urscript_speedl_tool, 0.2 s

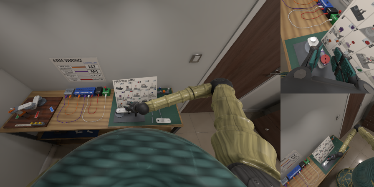R -108 731 418, -56 68 47, 62 -3 78, 38. Head 4 52. Camera 883, 0 79 61, 100 0 0

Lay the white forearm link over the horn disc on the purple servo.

speedl(in_tool([0.064, 0.020, -0.097, -0.13, -0.01, 0.12]), a=5)
rq_move(169)
set_head([0.00, 0.00])
